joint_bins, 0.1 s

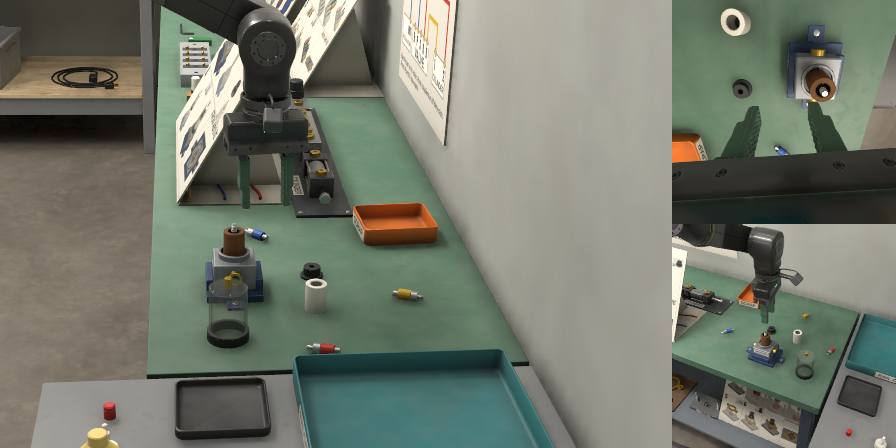R joints 3 37 81 0 62 -97, 573 -95 137, 1 0 -100, -100 -7 -1, 46. Torso joints 466. Base. Camera 395 -1542 752, 17 90 -41, 98 -17 4

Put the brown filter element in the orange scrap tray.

129 126 137 128 122 141 108 128 128 128 128
